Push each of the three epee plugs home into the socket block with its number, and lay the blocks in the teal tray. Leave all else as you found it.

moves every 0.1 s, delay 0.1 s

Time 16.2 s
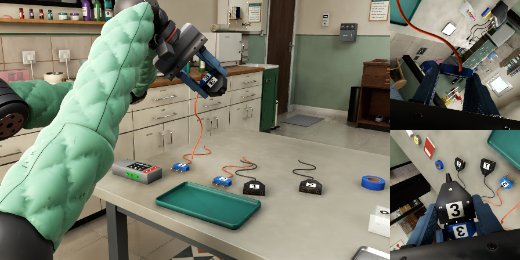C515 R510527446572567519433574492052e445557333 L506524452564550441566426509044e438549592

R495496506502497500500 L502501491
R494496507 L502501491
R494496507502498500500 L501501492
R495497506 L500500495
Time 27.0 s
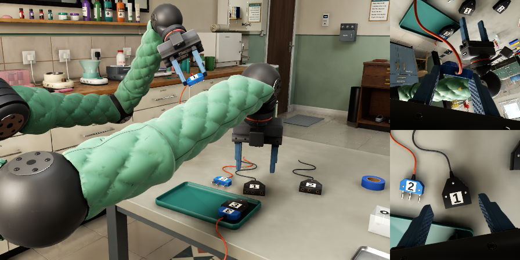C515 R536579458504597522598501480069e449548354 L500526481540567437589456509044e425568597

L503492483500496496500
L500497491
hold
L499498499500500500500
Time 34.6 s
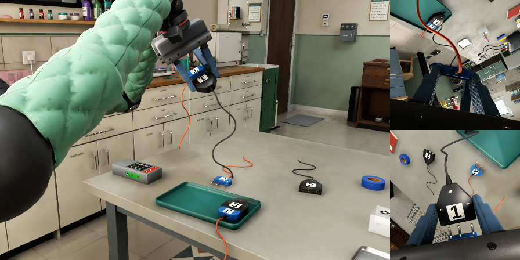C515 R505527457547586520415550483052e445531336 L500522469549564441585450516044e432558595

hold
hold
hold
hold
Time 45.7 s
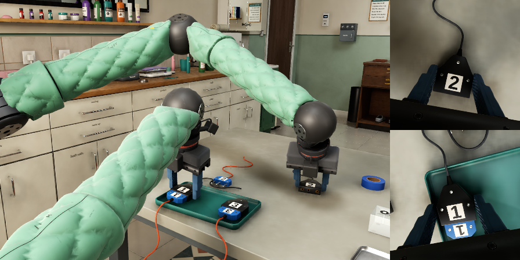C515 R494590450501597526582514445057e441567325 L572592463519586547593500463052e486499529

R501475502501501499500 L498473501498501499500
R508464508502501496500 L497464502489506496500
R516458515504502493505 L496461503479511493500
R526467525505502490500e507490522 L495461505473514491500
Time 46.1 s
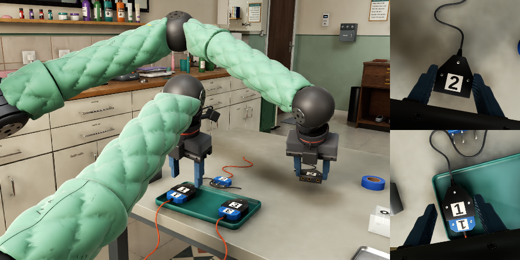C515 R495583451503596527582513444057e443562327 L572585463521588544592498461052e481497536

R535480531506503488500 L495460504471516490500e467539564
R535496530506503488500 L494461506471516489500
R531508525506502489500 L492462508471516488500
R522514518504502492500 L488461508470516487500
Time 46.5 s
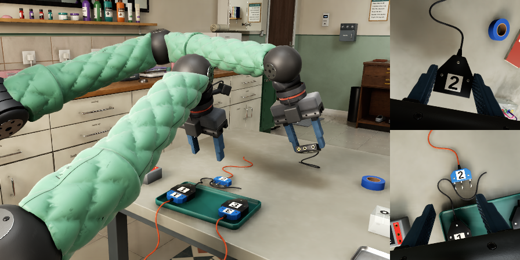C515 R509572464520592534581504442062e445558336 L570566466540592494577463448052e466512565

R513516511502501495500 L485458511469517486500
R505511505501500497500 L483457513469517486500
R501505501 L480457513468517486500
L476458512468516485500
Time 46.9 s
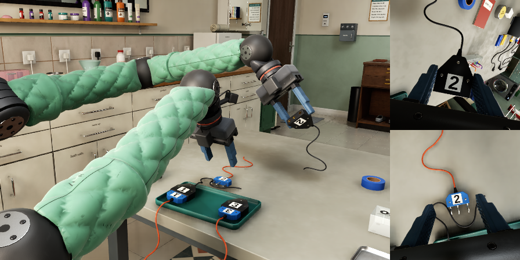C515 R517578470528589537581500441062e446561340 L565549471548569446554428457052e448536585

L473458511468515484500
L472463506471514485500
R499498500 L473470499475512488500e484531505
L478479492483508492500e492517502
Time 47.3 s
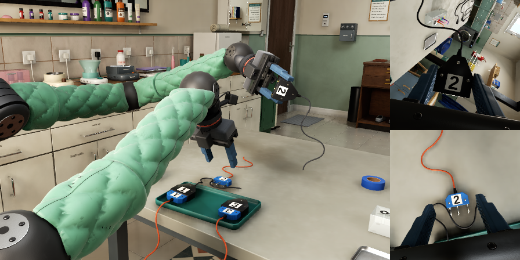C515 R517579470528588537581500441062e446562340 L554532476542526413529405486052e434559593

L483488490491504495500e496508501
L489494491496502498500
hold
hold
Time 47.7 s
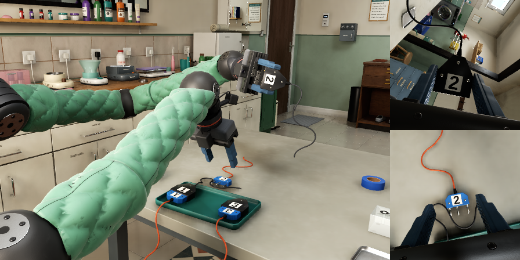C515 R517579470528588538581500441062e446561340 L547527472537507407521402501052e431564594

hold
L498498500
hold
hold
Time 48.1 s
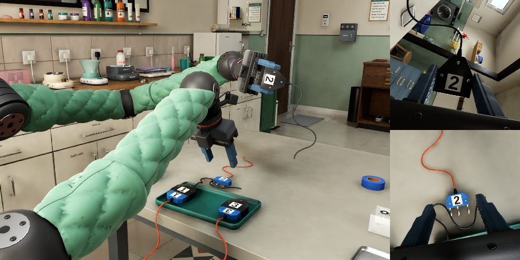C515 R517579470528588537581500441062e446562340 L547527472536507407521402501052e431564594

R498498500
hold
hold
hold
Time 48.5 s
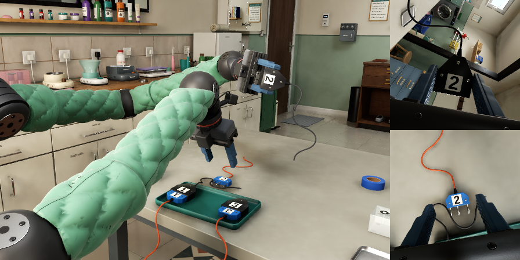C515 R517579470528588537581500441062e446561340 L547527472536507407521402501052e431564594

hold
hold
hold
hold
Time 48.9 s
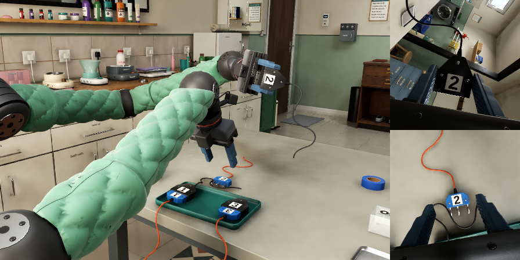C515 R517579470528588537581500441062e446561340 L547527472536507407521402501052e431564594

hold
hold
hold
hold
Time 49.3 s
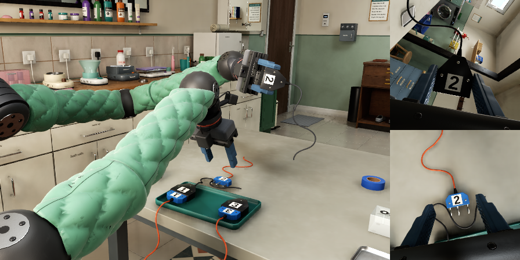C515 R517579470528588537581500441062e446561340 L547527472536507407521402501052e431564594

hold
hold
hold
hold
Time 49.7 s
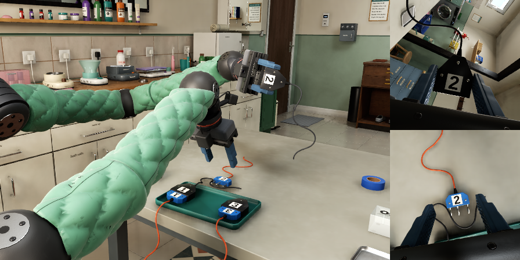C515 R517579470528588537581500441062e446561340 L547527472536507407521402501052e431564594

hold
R500506502
R502514504
R503519505
